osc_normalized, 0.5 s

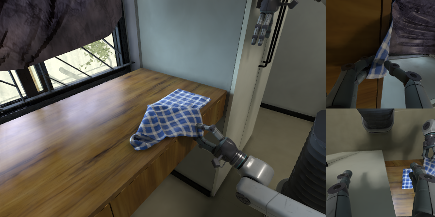R 489 22 1088, 0 0 -100, 0 100 0, 126, tips 0 -75 146, 12 74 147, -12 74 147. L 555 369 817, 95 -3 30, -30 1 95, 14, tips 0 16 145, 12 -15 146, -12 -15 146. Camera 310 869 1250, 54 -66 -53, -78 -62 -2

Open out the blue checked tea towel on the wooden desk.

[0.000, 0.000, 0.000, 0.000, 0.000, 0.000, -1.00, 0.000, 0.000, 0.000, 0.000, 0.000, 0.000, 0.000, 0.000, 0.000, -0.011, 0.001, -0.020, 0.002, 0.134, 0.000, 0.99, 0.000, -0.036, 0.000, 0.000, 0.034, 0.000, 0.000, 0.034, 0.000]
